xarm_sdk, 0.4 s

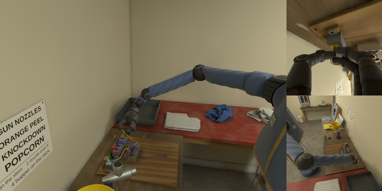R 957 -386 66, 27 69 -67, -93 36 0, 0, tips 0 -12 159, 15 12 163, -15 5 157. Base. Camera 511 790 842, 23 -91 -36, -97 -25 1
arm.set_servo_cartesian([956.7, -385.8, 66.0, 179.9, 47.7, -111.3])
arm.set_gripper_position(0)
arm.move_thumb(0.0, -11.7, 158.9)
arm.move_index(15.2, 11.7, 162.7)
arm.move_middle(-15.2, 4.6, 157.3)
base.move(0.0, 0.0, 0.0)

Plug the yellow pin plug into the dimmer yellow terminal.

arm.set_servo_cartesian([956.3, -385.3, 50.1, 179.8, 47.6, -111.5])
arm.move_thumb(0.0, -6.1, 155.6)
arm.move_index(15.2, 2.5, 158.0)
arm.move_middle(-15.2, 4.6, 158.3)
